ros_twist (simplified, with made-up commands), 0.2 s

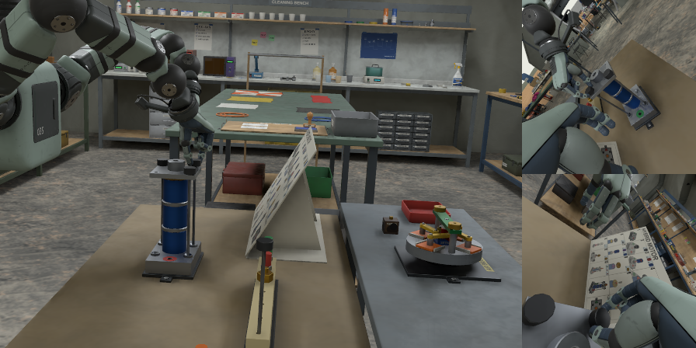R 469 -11 237, 0 -1 -100, 55 83 -1, 10, tips 12 24 104, 15 56 105, 6 38 53, -8 35 47. L 412 173 251, 0 0 -100, -26 97 0, 52, tips 12 -7 105, 20 -71 105, 5 -71 105, -9 -34 55. Base. Camera 677 -1355 502, -4 98 -21, 100 5 4

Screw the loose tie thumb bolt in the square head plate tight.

right_twist: {linear: {x: -0.002, y: 0.000, z: -0.001}, angular: {x: 0.01, y: 0.00, z: -1.95}}
right_gripper: {position: 0.000}
right_thumb: {thumb_x: 0.000, thumb_y: 0.000, thumb_z: 0.000}
right_index: {index_x: 0.000, index_y: 0.000, index_z: 0.000}
right_middle: {middle_x: 0.000, middle_y: 0.000, middle_z: 0.000}
right_ring: {ring_x: 0.000, ring_y: 0.000, ring_z: 0.000}
left_twist: {linear: {x: 0.000, y: 0.000, z: 0.000}, angular: {x: 0.00, y: 0.00, z: 0.00}}
left_gripper: {position: 0.052}
left_thumb: {thumb_x: 0.000, thumb_y: 0.000, thumb_z: 0.000}
left_index: {index_x: 0.000, index_y: 0.000, index_z: 0.000}
left_middle: {middle_x: 0.000, middle_y: 0.000, middle_z: 0.000}
left_ring: {ring_x: 0.000, ring_y: 0.000, ring_z: 0.000}
cmd_vel: {linear: {x: 0.000, y: 0.000}, angular: {z: 0.00}}
